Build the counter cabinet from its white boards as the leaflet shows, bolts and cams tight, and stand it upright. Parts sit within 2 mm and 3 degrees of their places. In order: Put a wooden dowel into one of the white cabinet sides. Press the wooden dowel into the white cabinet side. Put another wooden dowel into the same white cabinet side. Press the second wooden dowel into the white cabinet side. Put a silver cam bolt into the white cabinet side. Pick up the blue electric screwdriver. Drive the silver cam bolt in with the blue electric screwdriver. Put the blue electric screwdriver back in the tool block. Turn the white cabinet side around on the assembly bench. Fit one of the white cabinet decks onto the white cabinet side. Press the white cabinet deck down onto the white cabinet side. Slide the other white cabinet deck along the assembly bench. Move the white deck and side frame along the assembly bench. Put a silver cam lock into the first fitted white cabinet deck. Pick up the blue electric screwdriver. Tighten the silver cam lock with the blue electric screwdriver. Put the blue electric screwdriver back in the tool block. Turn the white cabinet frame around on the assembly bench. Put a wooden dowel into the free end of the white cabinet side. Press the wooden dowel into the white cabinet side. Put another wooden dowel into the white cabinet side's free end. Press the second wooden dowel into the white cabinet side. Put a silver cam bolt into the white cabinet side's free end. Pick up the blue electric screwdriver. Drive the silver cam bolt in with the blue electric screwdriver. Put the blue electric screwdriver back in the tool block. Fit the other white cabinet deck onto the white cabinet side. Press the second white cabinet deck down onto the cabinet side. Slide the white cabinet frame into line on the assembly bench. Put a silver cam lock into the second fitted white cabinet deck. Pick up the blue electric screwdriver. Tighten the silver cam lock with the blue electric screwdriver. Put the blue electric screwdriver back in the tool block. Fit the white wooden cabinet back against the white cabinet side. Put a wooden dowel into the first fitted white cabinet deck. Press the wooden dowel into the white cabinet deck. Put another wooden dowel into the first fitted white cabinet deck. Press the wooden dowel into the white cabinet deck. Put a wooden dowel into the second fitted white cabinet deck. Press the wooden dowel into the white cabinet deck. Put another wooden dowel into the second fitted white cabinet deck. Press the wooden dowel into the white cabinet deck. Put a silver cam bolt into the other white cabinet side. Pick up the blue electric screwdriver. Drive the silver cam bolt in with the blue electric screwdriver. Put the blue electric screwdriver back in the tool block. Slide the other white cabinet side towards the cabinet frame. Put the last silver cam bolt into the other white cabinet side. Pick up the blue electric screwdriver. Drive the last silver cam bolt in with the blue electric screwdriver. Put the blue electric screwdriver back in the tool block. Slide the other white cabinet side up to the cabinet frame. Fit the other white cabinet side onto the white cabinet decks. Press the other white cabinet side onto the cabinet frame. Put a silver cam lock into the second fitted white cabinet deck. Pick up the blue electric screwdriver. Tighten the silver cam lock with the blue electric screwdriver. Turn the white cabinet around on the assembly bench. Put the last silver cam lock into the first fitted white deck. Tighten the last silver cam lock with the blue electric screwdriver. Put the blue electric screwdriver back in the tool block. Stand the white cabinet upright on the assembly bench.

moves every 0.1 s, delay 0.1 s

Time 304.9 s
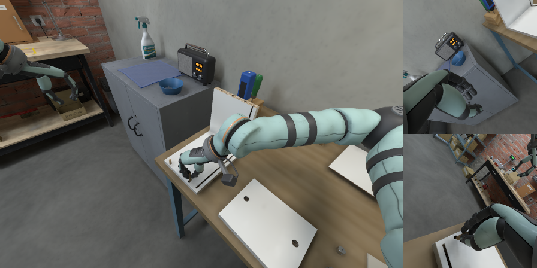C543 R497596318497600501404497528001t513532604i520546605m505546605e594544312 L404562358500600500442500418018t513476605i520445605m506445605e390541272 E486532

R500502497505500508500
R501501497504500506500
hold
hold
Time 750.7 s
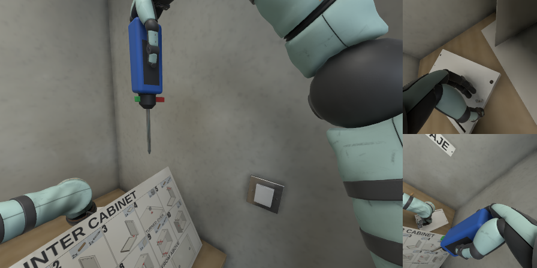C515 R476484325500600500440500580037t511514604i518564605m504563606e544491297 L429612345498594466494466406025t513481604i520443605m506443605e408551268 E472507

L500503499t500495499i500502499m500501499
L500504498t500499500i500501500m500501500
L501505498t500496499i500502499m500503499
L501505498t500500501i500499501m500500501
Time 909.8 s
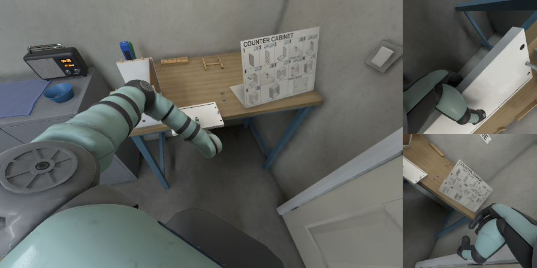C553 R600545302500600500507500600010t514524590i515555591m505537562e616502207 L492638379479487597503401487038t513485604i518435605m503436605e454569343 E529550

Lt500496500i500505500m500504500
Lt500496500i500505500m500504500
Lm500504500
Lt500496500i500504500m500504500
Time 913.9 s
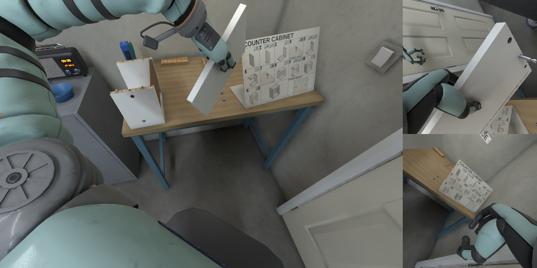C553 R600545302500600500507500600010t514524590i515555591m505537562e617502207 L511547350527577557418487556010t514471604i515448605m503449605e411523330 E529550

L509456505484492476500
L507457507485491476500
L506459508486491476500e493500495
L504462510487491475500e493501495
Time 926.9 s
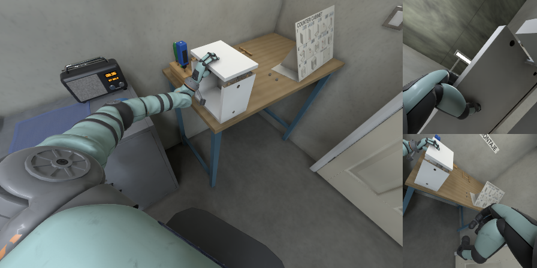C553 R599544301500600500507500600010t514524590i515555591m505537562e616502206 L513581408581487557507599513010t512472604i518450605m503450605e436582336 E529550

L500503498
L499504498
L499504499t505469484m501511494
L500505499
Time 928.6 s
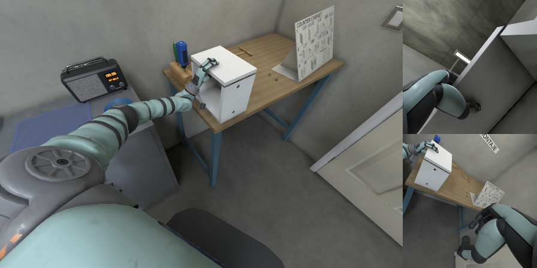C553 R600544302500600500507500600010t514524590i515555591m505537562e617502207 L513586408581487557507599513014t512473604i518446606m503446605e439584336 E529550

Lt500506500i500496499m500495499
Lt500511500i500490499m500489499
Li500489499m501488499
Li500494500m501494500
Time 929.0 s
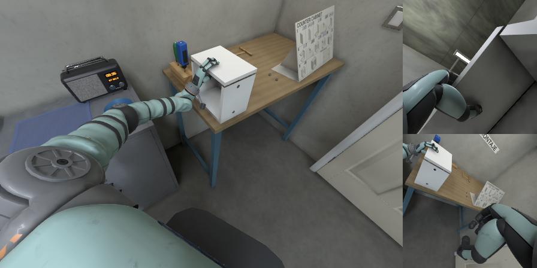C553 R600544302500600500507500600010t514524590i515555591m505537562e616502206 L513586408581487557506599513028t512480604i518439605m503439605e439585335 E529550

hold
Lt500502501m500502501
hold
Li499501500
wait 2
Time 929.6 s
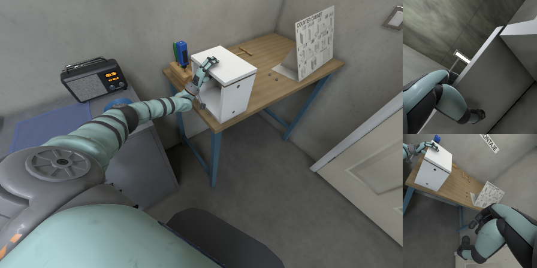C553 R600544302500600500507500600010t514524590i515555591m505537562e617502206 L513586408581487557506599513037t512485605i517436605m503436606e439585335 E529550

L498497498
L492498493
L485500488
L479501484
L474501481
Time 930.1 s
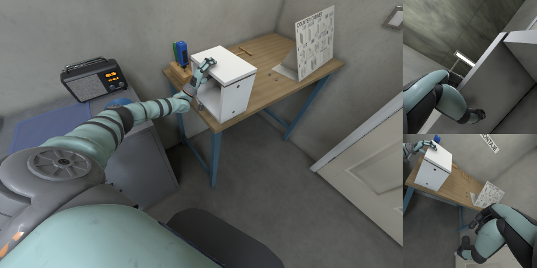C553 R599544301500600500507500600010t514524590i515555591m505537562e616502206 L509587405581488558506599513036t512485605i517436605m503436606e430585333 E529550

L473502480
L475499480500501501500
L486483480502506508500e469475497
L498465479503511516500e468454503
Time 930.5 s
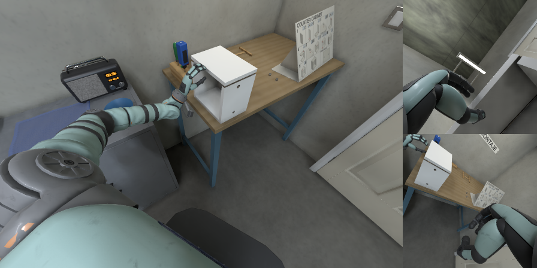C553 R600544302500600500507500600010t514524590i515555591m505537562e617502206 L498587396582490557504599513036t512485605i517436605m503437606e416580330 E529550

L507453477503513519500e471446503
L513448474504513518500e477444501
L516447472504512518500
L518448471503512518500
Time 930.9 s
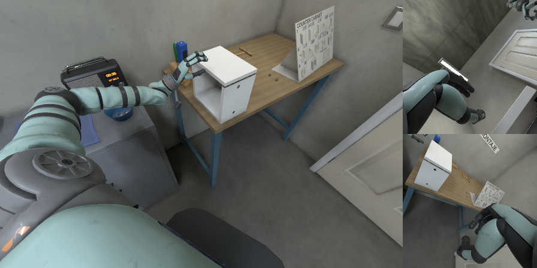C553 R600544302500600500507500600010t514524590i515555591m505537562e617502207 L502568386591510541480596519036t512485605i517436605m503437606e406556330 E529550

L520451470503512518500
L520454471503512517500
L520460472503511516500
L519466474503510515500
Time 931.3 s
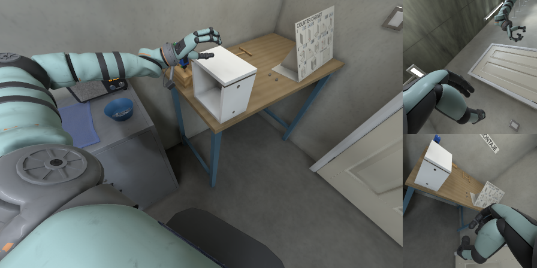C553 R600544302500600500507500600010t514524590i515555591m505537562e617502207 L511549373591533527460587528036t512485605i517436605m503437606e404539329 E529550

L518472475503509514500
L517476475502509513500
L518478475502509514500
L520480474502510514500
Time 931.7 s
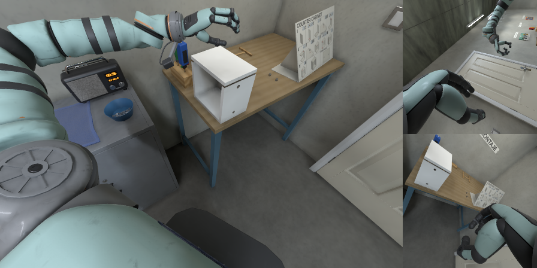C553 R600544302500600500507500600010t514524590i515555591m505537562e617502207 L519539362585551516447576538036t512485605i517436605m503437606e408528330 E529550

L522483470503511516500
L525486467503512518500
L529491463503513521500
L532498459504514523500e543464505
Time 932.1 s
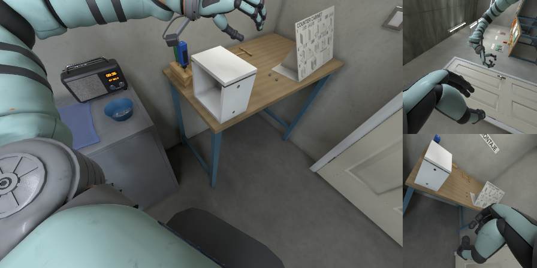C553 R600544302500600500507500600010t514524590i515555591m505537562e617502207 L529533349571570505437559551036t512485605i517436605m503437606e420516332 E529550

L533506458504515523500e550466504
L533514459504515523500
L531524461504515523500
L529532463504515523500
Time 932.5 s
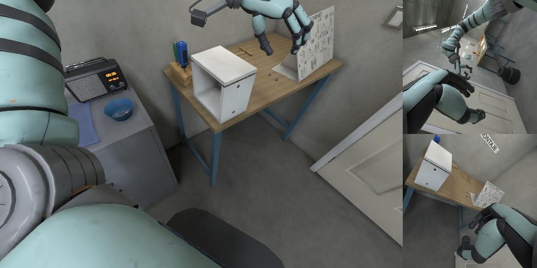C553 R600544302500600500507500600010t514524590i515555591m505537562e616502207 L542539331542591497434532568036t512485605i517436605m503437606e443504334 E529550

L526538467504514522500
L523541471504513521500
L516535479503511518500
L508525487502509513500
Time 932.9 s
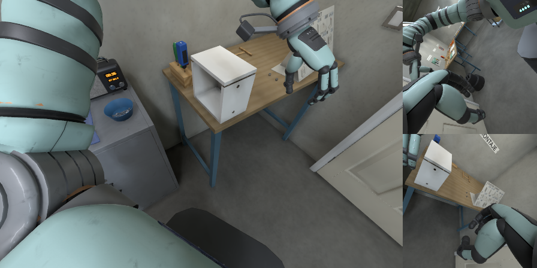C553 R599544302500600500507500600010t514524590i515555591m505537562e616502207 L552557318509600497444507582036t512485605i517436605m503437606e468502331 E529550

L502512494501505507500
hold
L497499500
hold
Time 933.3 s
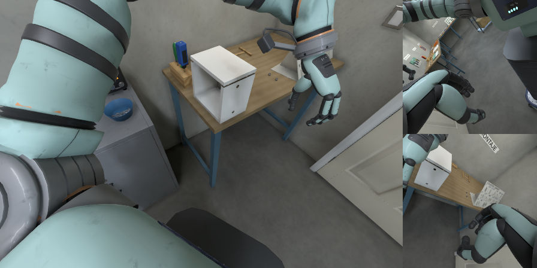C553 R599544302500600500507500600010t514524590i515555591m505537562e616502207 L553562316499600498449501586036t512485605i517436605m503437606e473503331 E529550

hold
hold
hold
L499499500
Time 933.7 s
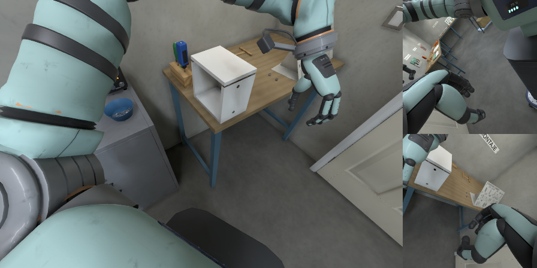C553 R600544302500600500507500600010t514524590i515555591m505537562e616502207 L553562316499600498449501586036t512485605i517436605m503437606e473503331 E529550

hold
hold
hold
B502498505
B505493513
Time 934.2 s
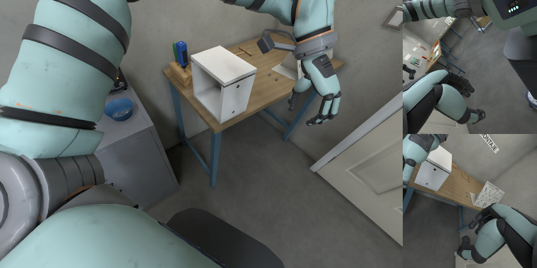C553 R600544302500600500507500600010t514524590i515555591m505537562e617502207 L553562316499600498449501586036t512485605i517436605m503437606e473503331 E529550

B509488522
L502500500 B514484531
B518480540
B521476548
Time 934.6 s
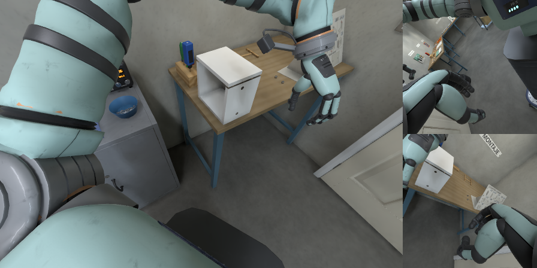C553 R600544302500600500507500600010t514524590i515555591m505537562e619502210 L554562317500600499449501586036t512485605i517436605m503437606e475504331 E529550

B524473555
B527470562
B530467567
B532464572
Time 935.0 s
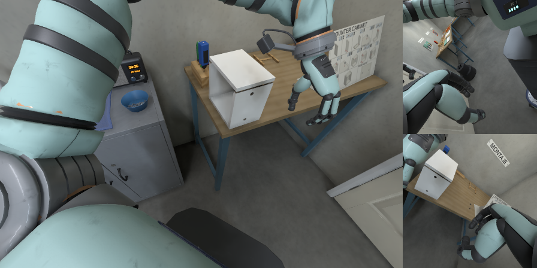C553 R600544302500600500507500600010t514524590i515555591m505537562e620502211 L554562316499600498449501586036t512485605i517436605m503437606e474504331 E529550

B534463576
B535462579
B536461580
B537461581
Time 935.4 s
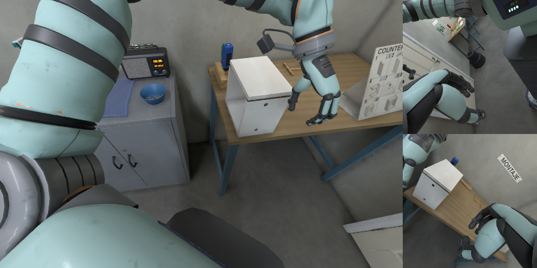C553 R600544302500600500507500600010t514524590i515555591m505537562e620502212 L554562316499600498449501586036t512485605i517436605m503437606e473504331 E529550

B536462580
B535462579
B534463576
B532465572
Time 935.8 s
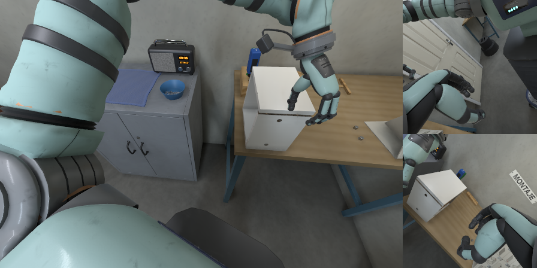C553 R599544302500600500507500600010t514524590i515555591m505537562e619501211 L553562316499600498449501586036t512485605i517436605m503437606e473504331 E529550

B530467567
B527470561
B524473555
B521476548
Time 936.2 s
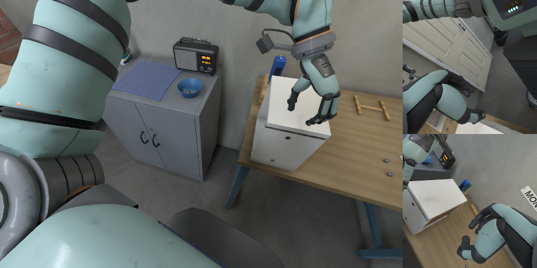C553 R599545302500600500507500600010t514524590i515555591m505537562e617501210 L553562316499600498449501586036t512485605i517436605m503437606e472503331 E529550

B517480540
B513484531
B510489522
B506493513
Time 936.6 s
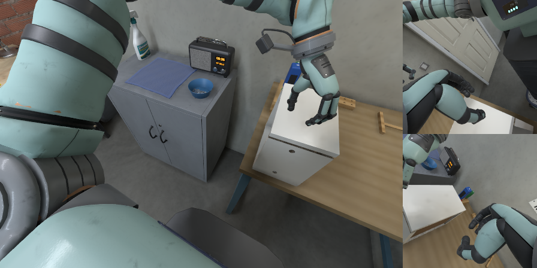C553 R599544301500600500507500600010t514524590i515555591m505537562e616501207 L553562316499600498449501586036t512485605i517436605m503437606e472503331 E529550

hold
hold
hold
hold
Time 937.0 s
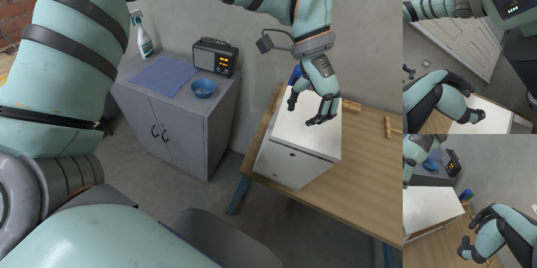C553 R599544301500600500507500600010t514524590i515555591m505537562e616501206 L553562316499600498449501586036t512485605i517436605m503437606e473503331 E529550

hold
hold
hold
hold
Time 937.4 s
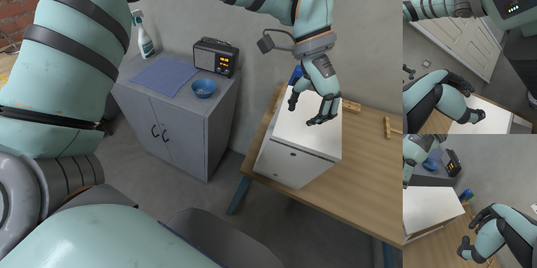C553 R600544302500600500507500600010t514524590i515555591m505537562e616502207 L553562316499600498449501586036t512485605i517436605m503437606e473504331 E529550

hold
R491501501500496500500 L497500499t500496500i500503500m500505500
R484506504500493500500 L497503500t500494500i500504500m500506500
R476518507500491500500 L497508500i500504500
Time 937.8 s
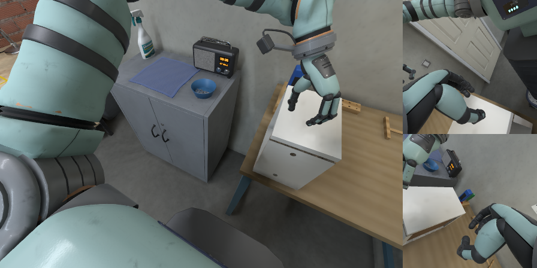C553 R598545302500600500503500600010t514524590i515555591m505537562e616501208 L553563316499600498449501586033t512484605i517438605m503439606e473504331 E529550

R470528509500489500500 L496513500501500500500t500495500i500504501m500505500
R468533509500489500500 L495515501t500495500i500504500
R469535508500490500500 L496514501501500499500i500505500
R471537507500490500500 L496514499t501491498i500506499m500504499
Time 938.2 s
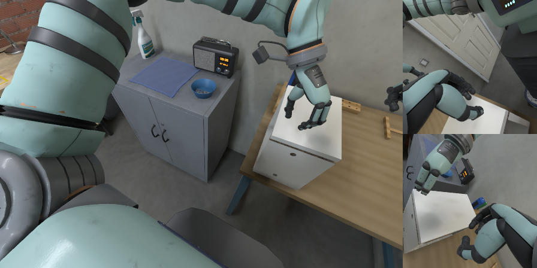C553 R585558306500600500488501599010t514524590i515555591m505537562e617502217 L552569316499600499449500586022t513478605i517443606m503444606e473506332 E529550

R473536506501490500500e499504527 L496514499t500499500i500502500m500501500
R480531504501492501500e499504523 L497512499
R488524502500494501500e501507517 L498508500m500499500
R494512500 L499503500
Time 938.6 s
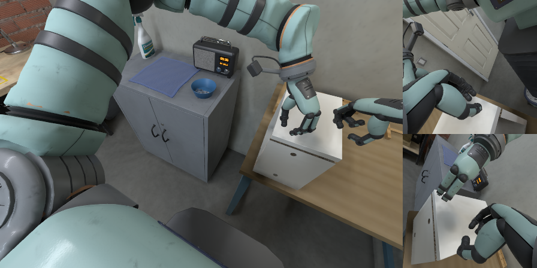C553 R576573309500600500475500597010t514524590i515555591m505537562e617504227 L551575316500600500449500586017t513475605i517446605m503446605e473508334 E529550

R497503499 L499501499
hold
hold
L498498499
